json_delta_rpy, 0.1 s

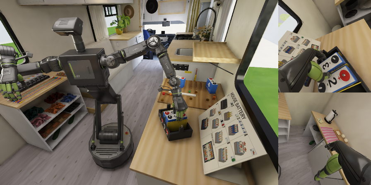R 381 -213 382, 0 -1 -100, 92 39 0, 96, tips 15 -12 123, 21 106 124, 4 106 125, -13 107 122, -28 104 102. L 305 651 123, 0 2 -100, -97 -22 -1, 42, tips 16 -19 124, 24 -76 126, 7 -76 126, -10 -43 56, -22 -41 51. Base. Camera 910 485 726, -82 -9 -56, -6 100 -7

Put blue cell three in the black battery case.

{"left": {"grip": 0.45, "thumb": {"thumb_x": -0.6, "thumb_y": 6.6, "thumb_z": 1.0}, "index": {"index_x": 0.4, "index_y": -4.8, "index_z": 0.5}, "middle": {"middle_x": -0.1, "middle_y": -4.3, "middle_z": 1.0}}}
